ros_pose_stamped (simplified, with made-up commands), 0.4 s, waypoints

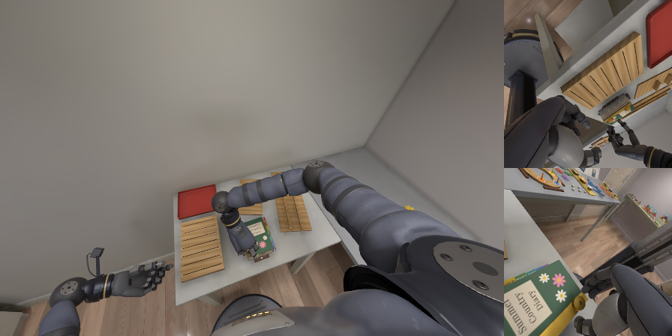R 341 -76 93, 0 0 -100, -93 -36 0, 36, tips 15 21 124, 24 72 125, 6 72 125, -10 41 66, -21 39 60. L 345 202 152, 0 -98 17, 0 17 98, 19, tips 15 -23 124, 15 -71 125, 7 -43 74, -10 -40 66, -21 -39 59. Base. Camera 126 -24 771, 64 -21 -74, -31 -95 0
right_pose: {position: {x: 0.3410, y: -0.0762, z: 0.0932}, orientation: {x: -0.826, y: 0.564, z: -0.001, w: 0.000}}
right_gripper: {position: 0.0357}
right_thumb: {thumb_x: 0.0147, thumb_y: 0.0213, thumb_z: 0.1244}
right_index: {index_x: 0.0239, index_y: 0.0721, index_z: 0.1254}
right_middle: {middle_x: 0.0061, middle_y: 0.0719, middle_z: 0.1253}
right_ring: {ring_x: -0.0096, ring_y: 0.0408, ring_z: 0.0657}
right_little: {little_x: -0.0210, little_y: 0.0394, little_z: 0.0597}
left_pose: {position: {x: 0.3448, y: 0.2016, z: 0.1515}, orientation: {x: 0.643, y: 0.001, z: 0.003, w: 0.766}}
left_gripper: {position: 0.0189}
left_thumb: {thumb_x: 0.0151, thumb_y: -0.0230, thumb_z: 0.1242}
left_index: {index_x: 0.0148, index_y: -0.0708, index_z: 0.1250}
left_middle: {middle_x: 0.0066, middle_y: -0.0430, middle_z: 0.0738}
left_ring: {ring_x: -0.0098, ring_y: -0.0401, ring_z: 0.0661}
left_little: {little_x: -0.0209, little_y: -0.0389, little_z: 0.0594}
base: {forward: 0.0000, left: 0.0000, turn_left: 0.000}

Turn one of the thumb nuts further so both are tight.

right_pose: {position: {x: 0.3348, y: -0.0768, z: 0.0776}, orientation: {x: -0.875, y: 0.484, z: -0.001, w: -0.002}}
right_gripper: {position: 0.0360}
right_thumb: {thumb_x: 0.0146, thumb_y: 0.0212, thumb_z: 0.1243}
right_index: {index_x: 0.0241, index_y: 0.0713, index_z: 0.1255}
right_little: {little_x: -0.0208, little_y: 0.0394, little_z: 0.0598}
left_pose: {position: {x: 0.3447, y: 0.2015, z: 0.1515}, orientation: {x: 0.643, y: 0.001, z: 0.003, w: 0.766}}
left_gripper: {position: 0.0187}
left_thumb: {thumb_x: 0.0152, thumb_y: -0.0228, thumb_z: 0.1242}
left_index: {index_x: 0.0147, index_y: -0.0705, index_z: 0.1249}
left_middle: {middle_x: 0.0065, middle_y: -0.0431, middle_z: 0.0741}
left_ring: {ring_x: -0.0099, ring_y: -0.0404, ring_z: 0.0658}
left_little: {little_x: -0.0206, little_y: -0.0389, little_z: 0.0596}
